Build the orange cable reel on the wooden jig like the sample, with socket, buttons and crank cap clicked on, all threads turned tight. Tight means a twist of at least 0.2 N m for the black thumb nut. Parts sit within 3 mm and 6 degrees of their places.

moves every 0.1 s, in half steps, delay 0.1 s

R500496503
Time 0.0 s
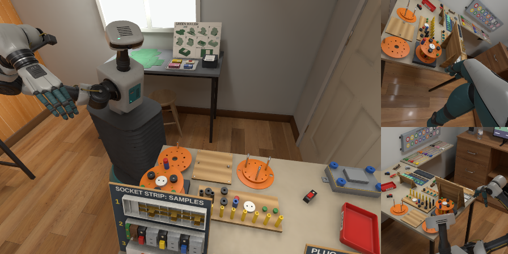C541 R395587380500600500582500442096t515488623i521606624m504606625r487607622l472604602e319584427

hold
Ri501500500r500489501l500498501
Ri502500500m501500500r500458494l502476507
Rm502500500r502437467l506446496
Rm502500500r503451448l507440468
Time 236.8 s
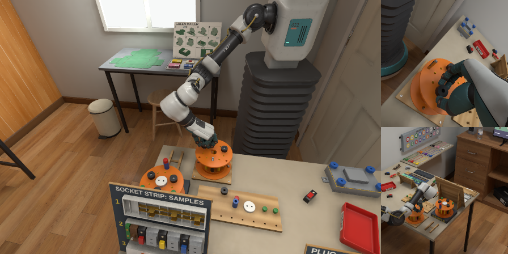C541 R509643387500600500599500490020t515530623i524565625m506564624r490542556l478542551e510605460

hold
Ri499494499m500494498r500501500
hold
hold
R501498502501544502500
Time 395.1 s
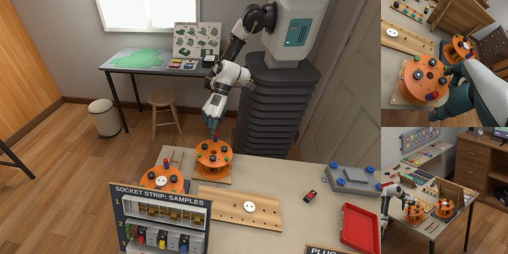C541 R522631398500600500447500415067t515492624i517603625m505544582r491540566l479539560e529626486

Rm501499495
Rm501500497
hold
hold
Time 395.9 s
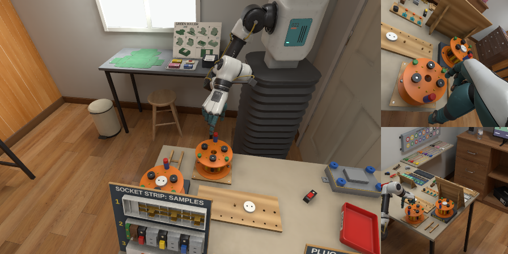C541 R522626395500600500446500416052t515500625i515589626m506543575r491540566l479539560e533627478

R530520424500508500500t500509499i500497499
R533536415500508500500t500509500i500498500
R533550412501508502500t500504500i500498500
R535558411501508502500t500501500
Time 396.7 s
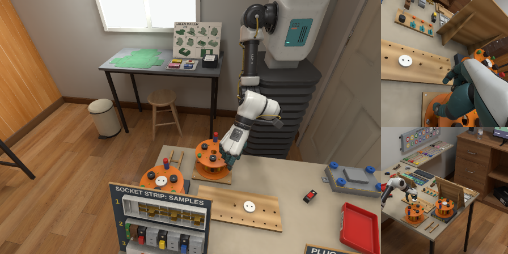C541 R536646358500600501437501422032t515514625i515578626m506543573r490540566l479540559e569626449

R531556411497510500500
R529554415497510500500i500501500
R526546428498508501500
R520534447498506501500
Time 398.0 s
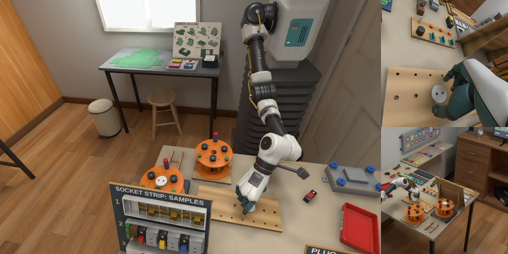C541 R545662333500600500430500428036t515512625i515582625m506543574r490540566l479539560e574613430

R500496503
R501496504
R501496504
hold
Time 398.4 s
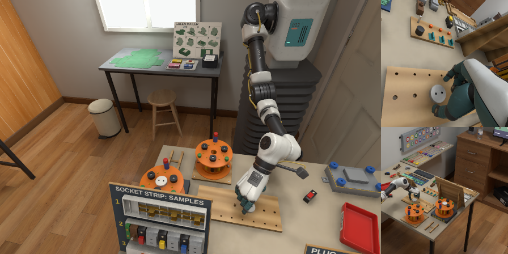C541 R545662333500600500430500428036t515512625i515582625m506543574r490540566l479539560e574614431

hold
R501506502t500505500i500495500
R501512502
R501512502500498500500t500505500i500495500
R504508502t500504500i500495500
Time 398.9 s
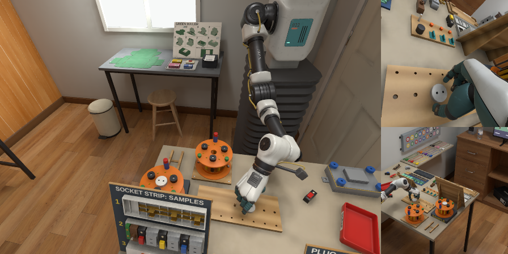C541 R545664333500600500430500428030t515516625i515578626m506543574r490540566l479539560e574614431

R504504502t500504500i500495500
Rt500504500i500495500
R501500502t500504500i500494500
Rt500505500i500494500
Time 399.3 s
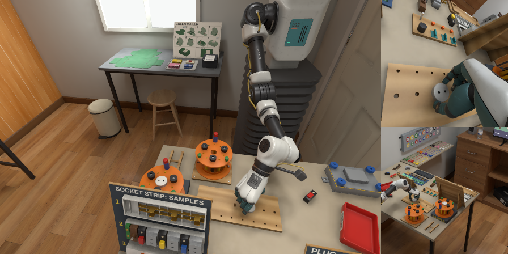C541 R545665333500600500431500428023t515520625i515573626m506543574r490540566l479539560e574614431

Rt500500499i500493500
R502500503t500503499i500496499
Rt500508498i501493498m500500499r500500499l500500499
Rt501513498i502489497m500500497r500500497l500500497
R502496503t501514498i502487497l501500497
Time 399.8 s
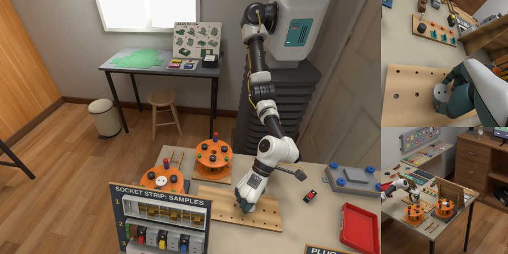C541 R545665333500600500431500428022t515521624i515571625m506543574r490540566l479539559e574614431

R502480503m500500497r500500497
R501460504m500500497r500500497l501501498
R497438512m500500497r500500497l500500498
R489426526
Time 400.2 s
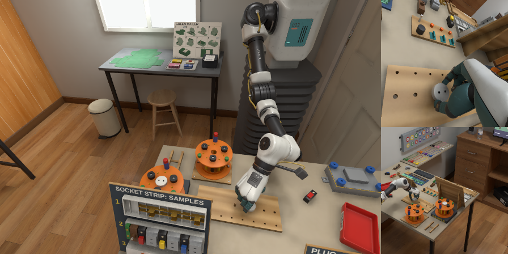C541 R545660334500600500431500428021t515522624i515571625m506544569r490540562l479540556e574614432

R476424548500502500500m500500497r500500497l500500498
R465430567500504500500
R461440577500504500500m500500497r500501497l500501498
R459448584
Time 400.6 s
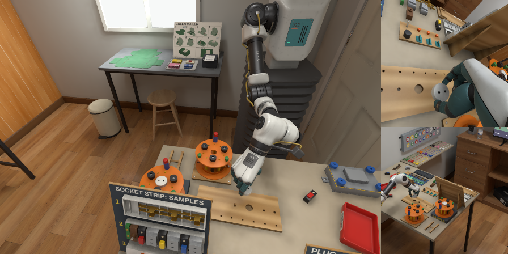C541 R539645345500600499430500429021t515522624i515571625m506544566r491540559l479540554e571620439

R455458589501504502500m500501498l500501498
R455466589m500501498r499501499
R455476589502504499500
R453484591
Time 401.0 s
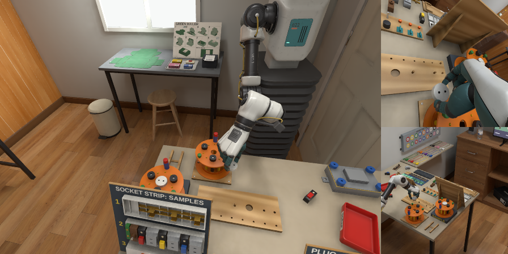C541 R529638363500600499428499430021t515522624i515571625m506545563r490541557l478541552e562627451

R455494589r500502499l500501499
R460504580501502502500
R474520555
R488530527500502500500
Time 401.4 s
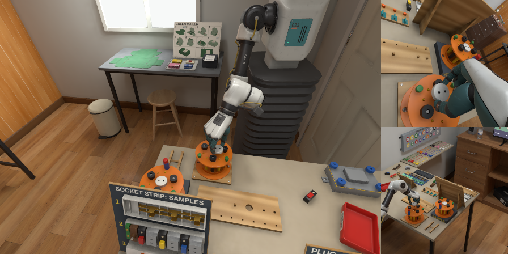C541 R519638380500600500427500432021t515522624i515571625m506545563r490543556l478542551e550631466

R499522508
hold
hold
hold
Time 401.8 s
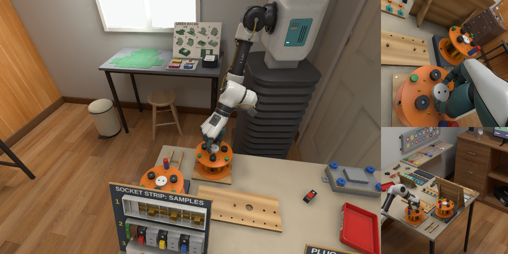C541 R518642382500600500427500432021t515522624i515571625m506545563r490543556l478542551e549631469

hold
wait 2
R503498498
hold
hold
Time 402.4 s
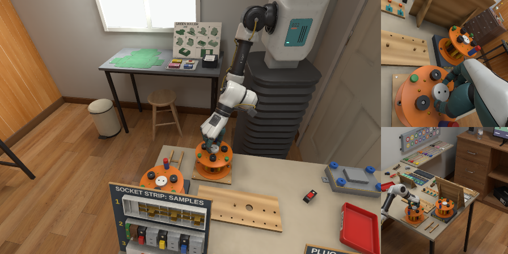C541 R518642382500600500427500432021t515522624i515571625m506545563r490543556l478542551e549631469

hold
R504498502
R504500502
R503502500500498500500
R501504502
